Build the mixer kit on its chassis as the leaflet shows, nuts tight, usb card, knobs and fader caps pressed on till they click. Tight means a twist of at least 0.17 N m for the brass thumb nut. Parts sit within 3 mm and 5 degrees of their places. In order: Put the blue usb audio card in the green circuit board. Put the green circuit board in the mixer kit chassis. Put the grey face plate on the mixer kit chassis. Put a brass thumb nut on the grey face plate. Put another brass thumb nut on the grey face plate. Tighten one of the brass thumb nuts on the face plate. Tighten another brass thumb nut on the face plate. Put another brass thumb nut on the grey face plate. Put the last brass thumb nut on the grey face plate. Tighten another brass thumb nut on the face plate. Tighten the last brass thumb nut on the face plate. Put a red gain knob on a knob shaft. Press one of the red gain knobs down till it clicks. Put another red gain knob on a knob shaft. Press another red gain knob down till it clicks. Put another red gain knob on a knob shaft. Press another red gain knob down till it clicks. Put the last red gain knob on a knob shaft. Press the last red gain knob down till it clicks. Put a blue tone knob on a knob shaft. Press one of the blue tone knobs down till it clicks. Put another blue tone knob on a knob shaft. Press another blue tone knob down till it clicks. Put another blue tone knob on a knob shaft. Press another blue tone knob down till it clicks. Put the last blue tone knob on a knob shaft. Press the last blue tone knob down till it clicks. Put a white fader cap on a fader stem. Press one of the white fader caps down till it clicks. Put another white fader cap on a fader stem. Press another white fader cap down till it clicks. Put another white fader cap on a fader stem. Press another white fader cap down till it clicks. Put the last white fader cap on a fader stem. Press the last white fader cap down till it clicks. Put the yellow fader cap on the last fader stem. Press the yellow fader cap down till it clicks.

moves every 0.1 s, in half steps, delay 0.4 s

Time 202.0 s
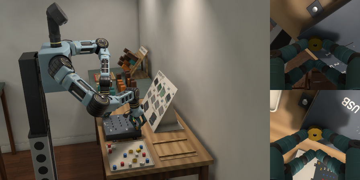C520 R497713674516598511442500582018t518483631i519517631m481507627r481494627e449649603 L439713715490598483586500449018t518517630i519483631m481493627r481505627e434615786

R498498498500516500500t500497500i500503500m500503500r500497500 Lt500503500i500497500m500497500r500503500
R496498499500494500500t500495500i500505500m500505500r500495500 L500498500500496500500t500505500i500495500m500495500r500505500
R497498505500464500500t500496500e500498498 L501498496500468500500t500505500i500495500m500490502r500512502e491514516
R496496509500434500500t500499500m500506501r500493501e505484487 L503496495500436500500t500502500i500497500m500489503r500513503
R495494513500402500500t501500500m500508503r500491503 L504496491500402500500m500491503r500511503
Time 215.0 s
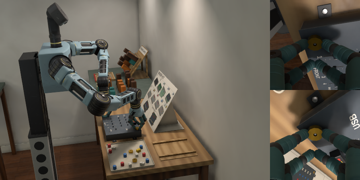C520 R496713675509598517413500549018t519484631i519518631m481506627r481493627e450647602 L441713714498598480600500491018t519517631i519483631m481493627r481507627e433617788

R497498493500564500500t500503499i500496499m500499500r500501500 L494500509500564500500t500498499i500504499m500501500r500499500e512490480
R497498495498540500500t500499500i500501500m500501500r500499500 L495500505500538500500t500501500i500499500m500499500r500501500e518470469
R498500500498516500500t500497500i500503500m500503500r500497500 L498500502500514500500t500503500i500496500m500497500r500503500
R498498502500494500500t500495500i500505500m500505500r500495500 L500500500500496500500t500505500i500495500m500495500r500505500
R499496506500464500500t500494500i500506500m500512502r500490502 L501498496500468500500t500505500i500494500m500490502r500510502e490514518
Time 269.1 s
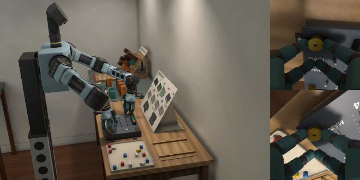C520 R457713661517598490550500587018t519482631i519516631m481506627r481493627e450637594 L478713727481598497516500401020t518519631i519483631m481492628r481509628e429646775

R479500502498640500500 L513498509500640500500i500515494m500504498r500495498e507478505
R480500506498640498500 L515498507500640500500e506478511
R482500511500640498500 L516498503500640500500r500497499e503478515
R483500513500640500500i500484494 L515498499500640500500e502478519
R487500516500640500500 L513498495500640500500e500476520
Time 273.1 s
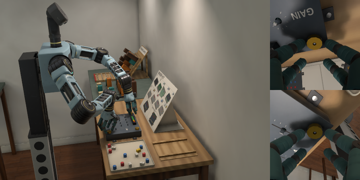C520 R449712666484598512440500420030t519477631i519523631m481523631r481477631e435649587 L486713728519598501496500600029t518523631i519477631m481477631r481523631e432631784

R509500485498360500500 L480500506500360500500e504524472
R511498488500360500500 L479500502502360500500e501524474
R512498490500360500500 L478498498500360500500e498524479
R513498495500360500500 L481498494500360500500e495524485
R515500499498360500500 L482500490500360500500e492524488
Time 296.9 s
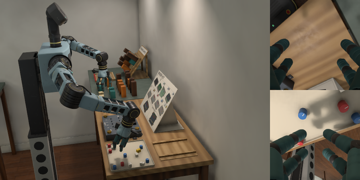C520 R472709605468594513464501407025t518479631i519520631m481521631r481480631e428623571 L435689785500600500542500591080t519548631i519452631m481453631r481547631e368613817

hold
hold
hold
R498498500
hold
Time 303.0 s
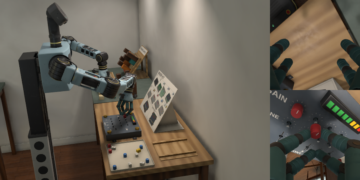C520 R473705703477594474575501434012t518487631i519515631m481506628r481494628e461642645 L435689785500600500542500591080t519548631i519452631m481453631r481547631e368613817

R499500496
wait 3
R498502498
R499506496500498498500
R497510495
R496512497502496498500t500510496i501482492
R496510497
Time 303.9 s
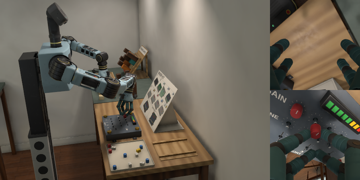C520 R473705703477594475575501434012t518487631i519515631m481506628r481494628e461642645 L435689785500600500542500591080t519548631i519452631m481453631r481547631e368613817

R498508498
R498508498
R498510498
R496512497
R496512497
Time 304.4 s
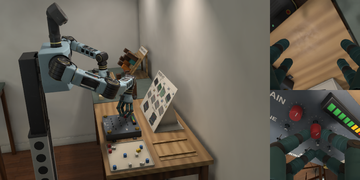C520 R473708702478594475577501436012t519487631i519515631m481506628r481494628e460642644 L435689785500600500542500591080t519548631i519452631m481453631r481547631e368613817

R498512498
hold
Ri501482492
Ri501482492
Ri501482492
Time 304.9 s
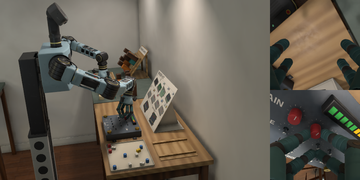C520 R473710702478594475577501436012t519487631i519515631m481506628r481494628e460643645 L435689785500600500542500591080t519548631i519452631m481453631r481547631e368613817

Ri501482492
Rt500506498i501488495m500496498r500504498
R498500498t500501499i500497499m500499499r500501499
Rt500499500i500502500m500502500r500498500
Rt500497500i500504500m500503500r500496500
Rt500495500i500505500m500506501r500493501
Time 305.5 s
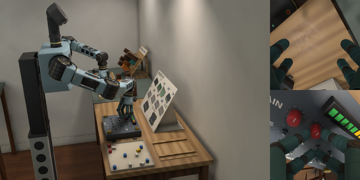C520 R473711702478594475577501436012t519487631i519515631m481506628r481494628e459644645 L435689785500600500542500591080t519548631i519452631m481453631r481547631e368613817

Rt500494500i500505500m500508502r500491502
Rt500496500i500502500m500508502r500491502
Rm500507502r500493502
Ri500499500
Rm500503501r500497501
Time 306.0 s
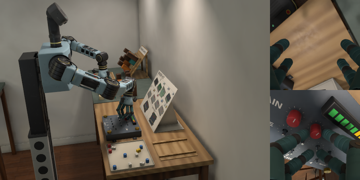C520 R473711702478594475577501436021t519482631i519520631m481511628r481489628e459644645 L435689785500600500542500591080t519548631i519452631m481453631r481547631e368613817

R498494498m500502501
R499486496
R501480496
R501478496
R499480496t500505500i500495500m500495500r500504500
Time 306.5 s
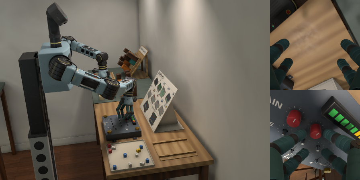C520 R473711702478594475577501436025t519480631i519521631m481519630r481481631e459644645 L435689785500600500542500591080t519548631i519452631m481453631r481547631e368613817

R501486496
R503492495i500495500m500495500r500504500
R505496493t500505500i500495500m500495500r500504500
R504498493i500495500m500495500r500504500
R503500495t500505500i500495500m500495500r500504500
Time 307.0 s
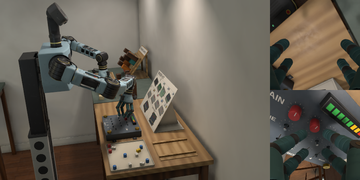C520 R473707702479594475577501436020t519482631i519518631m481518631r481482631e460642644 L435689785500600500542500591080t519548631i519452631m481453631r481547631e368613817

Rt500505500i500495500m500495500r500504500
R501504496t500505500i500495500m500495500r500504500
R498508498t500505500i500495500m500495500r500504500
R497512495t500505500i500495500m500495500r500504500
R497512495m500497500r500504500
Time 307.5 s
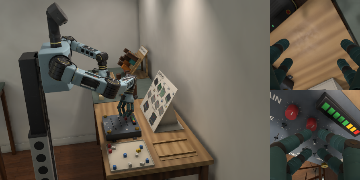C520 R474707701478594475577501436006t519489631i519511631m481511631r481488631e461642643 L435689785500600500542500591080t519548631i519452631m481453631r481547631e368613817

R497514495r500505500
R497516493t500503499i500493497m500495498r500505498
Rt500506497i500487494m500489494r500510495
Rt501509496i500482491m500483491r500515492
Rt501510496i500481491m500482491r500515492
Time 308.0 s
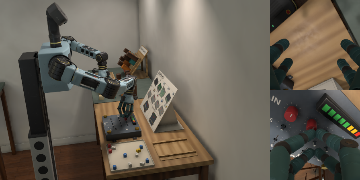C520 R474708701479595476577501436000t518495631i519508632m481506632r481492631e461642644 L435689785500600500542500591080t519548631i519452631m481453631r481547631e368613817

Rt501509496i500482491m500484491
hold
R502508492t501508496i500484491r500514492
R501500494m500485492r500513492
R502490490t500507496i500485491m500486492
R498486479498502502500t500507496i500487492m500487492r500512493
R489482461498506500500t500500499i500497498m500498498r500502499
R480488429498514500500t500499500i500498499m500499499r500501499
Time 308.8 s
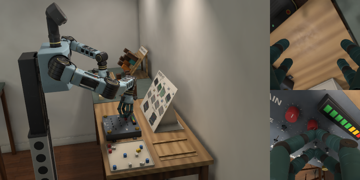C520 R474708702479595476577501436000t518496630i519506632m481504631r481493631e460642643 L435689785500600500542500591080t519548631i519452631m481453631r481547631e369613817

R471494398500520500500t500499500i500498499m500499499r500500499
R468498375500522502500t500494501i500504500m500505500r500496500
R466500365500524502500t500487501i500513501m500514501r500489501e472504366
R465500360498526502500t500485501i500516501m500518501r500486501
R463500360497526504500m500514501
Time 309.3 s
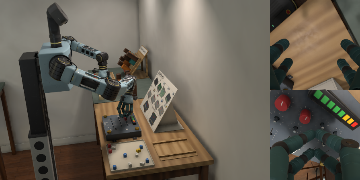C520 R473706695478594476574500433000t518494630i519507631m481505630r481492630e461642636 L435689785500600500542500591080t519548631i519452631m481453631r481547631e368613817

R463500360497526504500t500495500i500506500m500507500r500494500
R465502360497526504500t500499500m500502500r500498500
R465504360498526502500t500501500
R464514362498526502500i500499500m500499500r500501500
R467532369498524502500
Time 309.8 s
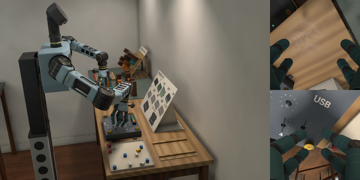C520 R466706666474595481561501420025t518479631i519520632m481520631r481480631e455642605 L435689785500600500542500591080t519548631i519452631m481453631r481547631e368613817

R472544386498522502500
R478542414498516502500t500501500m500499500r500501500
R484532446500510500500i500499500m500499500r500501500
R491518472m500499500
R496506489500502500500
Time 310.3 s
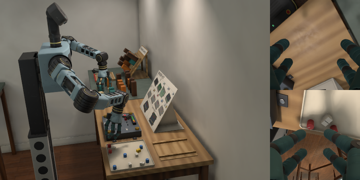C520 R458709635470594486543500410027t518478631i519521632m481522631r481478631e438632580 L435689785500600500542500591080t519548631i519452631m481453631r481547631e368613817

hold
hold
hold
hold
R500500502
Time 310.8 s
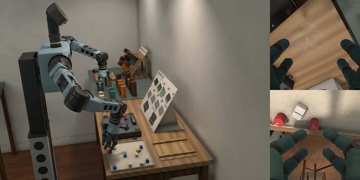C520 R455715622468594488536500407025t518479631i519520632m481521631r481479631e432629574 L435689785500600500542500591080t519548631i519452631m481453631r481547631e369613817

hold
R498500502
hold
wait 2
R496504499
R494510499500502500500
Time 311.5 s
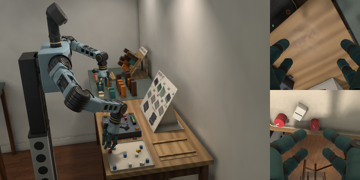C520 R455715623468594488536500407025t518479631i519520632m481521631r481479631e432629574 L435689785500600500542500591080t519548631i519452631m481453631r481547631e369613817

R493516496
R493522496
R493522496
R496520499
R498514500
R498508500t500505500i500494500m500495500r500504500
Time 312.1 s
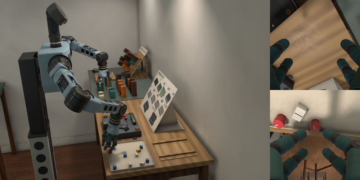C520 R454717623468594488535500406025t518479631i519520632m481521631r481479631e432629575 L435689785500600500542500591080t519548631i519452631m481453631r481547631e369613817

R498504500
Rt500505500i500494500m500495500r500504500
Rt500505500i500495499m500495500r500504500
Rt501500500i500499499m500496500r500504500
Rt500501500i500498499m500499500r500502500
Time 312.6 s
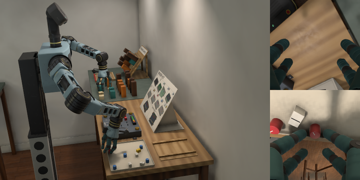C520 R454721622468594488535500406023t518480631i519519632m481520631r481480631e432631575 L435689785500600500542500591080t519548631i519452631m481453631r481547631e369613817

Rt500505498i500491497m500494498r500505498
Rt500509497i500485495m500489495r500510496
Rt500512495i500482492m500485493r500514494
hold
Ri500482493
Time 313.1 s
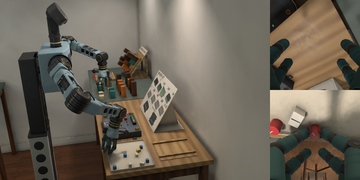C520 R454721622468594488535500406016t519484631i519516631m481513631r481486631e432631575 L435689785500600500542500591080t519548631i519452631m481453631r481547631e369613817

hold
R498496500
R500484502
R502468511500502500500
R507442534500508500500
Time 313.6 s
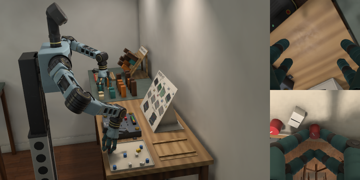C520 R454721622468594488535500406012t519486631i519514631m481505628r481493628e432631575 L435689785500600500542500591080t519548631i519452631m481453631r481547631e369613817

R514424560500514500500
R522430594500520500500
R529448620500526500500
R534472635500528502500
R537486640500530502500
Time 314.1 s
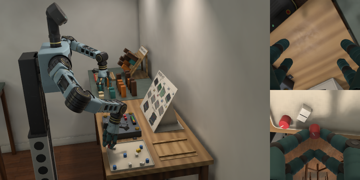C520 R455714626468594489532500405012t519486631i519514632m481505628r481493628e432630575 L435689785500600500542500591080t519548631i519452631m481453631r481547631e369613817

R535496640500530500500
R535498640500530498500e561536602
R535500640500530498500
R536498638502530498500
R533498631502528498500
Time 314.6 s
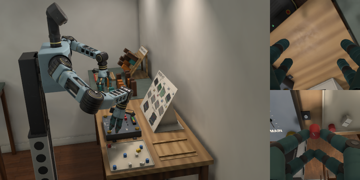C520 R462705654465594495512500401012t519486631i519514632m481505628r481493628e445638588 L435689785500600500542500591080t519548631i519452631m481453631r481547631e369613817

R531500620502526498500
R522500592503520496500
R514500560501514496500
R507500528
R502500509502504498500
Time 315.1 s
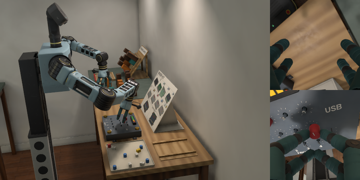C520 R470705686465593503489499401012t519486631i519514632m481505628r481493628e457645613 L435689785500600500542500591080t519548631i519452631m481453631r481547631e368613817

R500500500502502498500
hold
hold
hold
Ri501481492
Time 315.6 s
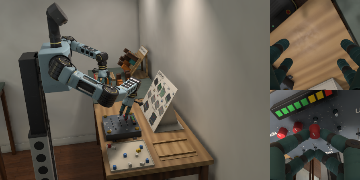C520 R473705697466594506481499402012t519486631i519514632m481505628r481493628e459646625 L435689785500600500542500591080t519548631i519452631m481453631r481547631e368613817

R499498496
R499498494
hold
hold
R498500498
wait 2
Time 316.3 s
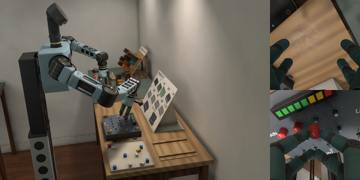C520 R473705697466594507481500402012t519486631i519514632m481505628r481493628e459646624 L435689785500600500542500591080t519548631i519452631m481453631r481547631e368613817

R498502498
R498506498498502500500
R498510498496502501500
R496512499496504501500
R498510500496504501500
R498510498
R498510498
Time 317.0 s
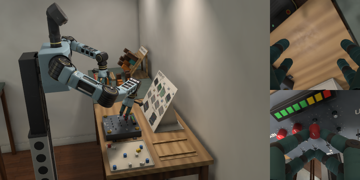C520 R474706697466594506480499402012t519486631i519514632m481505628r481493628e459646624 L435689785500600500542500591080t519548631i519452631m481453631r481547631e368613817

R498510498
R498512498
R498512498i501481492
R498512498i501481492
Ri501481492
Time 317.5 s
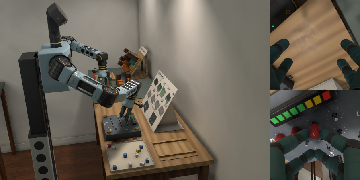C520 R473709697466594504478496402012t519486631i519514632m481505628r481493628e459646626 L435689785500600500542500591080t519548631i519452631m481453631r481547631e368613817

Ri501481492
Ri501481492
Rt500510497i501481492
Ri501481492
Rt500507498i501486495m500495498r500505498
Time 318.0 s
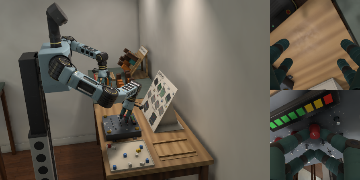C520 R473711697466594504478496402012t518486631i519514632m481505628r481493628e458647627 L435689785500600500542500591080t519548631i519452631m481453631r481547631e368613817

R498500498t500503499i500496499m500499500r500501500
Rt500499499i500502500m500501500r500499500
Rt500497500i500504500m500503500r500497500
Rt500496500i500504500m500504500r500496500
Rt500497500
Rt500499500i500503499m500507501r500495501
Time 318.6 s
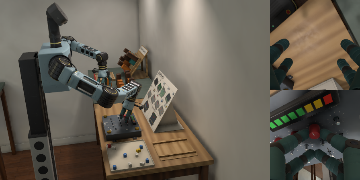C520 R473711697466594504478497402013t518485631i519514632m481506628r481493628e458647627 L435689785500600500542500591080t519548631i519452631m481453631r481547631e368613817

Rm500508502r500494502
Ri500501499m500508502r500494502
Rr500495502
R498496498t500499500m500504501
R498486498r500498501
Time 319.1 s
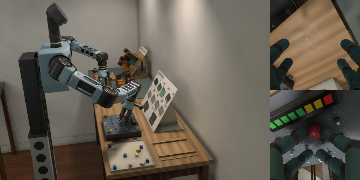C520 R473711697466594504478497402022t518481631i519519632m481510628r481488629e458647627 L435689785500600500542500591080t519548631i519452631m481453631r481547631e368613817

R498480498
R498478498r500499500
R498480498t500505500i500495500m500496500r500505500
R497484495
R497490493i500495500r500505500
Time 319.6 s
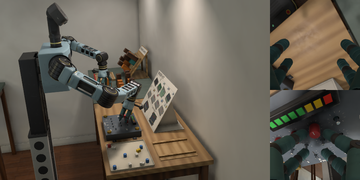C520 R473710697466594504478497402023t518481631i519520631m481519630r481482631e459647626 L435689785500600500542500591080t519548631i519452631m481453631r481547631e368613817

R498496491t500505500i500495500m500496500r500505500
R498498489t500505500i500495500m500496500r500505500
Rt500505500i500495500r500505500
R497500493t500505500i500495500m500496501r500505500
R497504495t500505500i500495500m500496501r500505500
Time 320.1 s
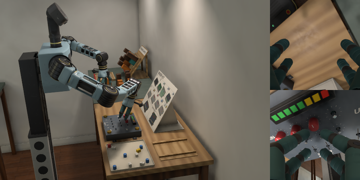C520 R473707696466594504478497402014t518485631i519515631m481516631r481486631e459646625 L435689785500600500542500591080t519548631i519452631m481453631r481547631e368613817

R497508495t500505500i500495500m500496500r500505500
R496510497i500496500m500495500
R496512497t500501499i500497499m500497499r500502499
R496514497t500505498i500492497m500492497r500508497
R495516495t500508496i500486493m500486493r500513493
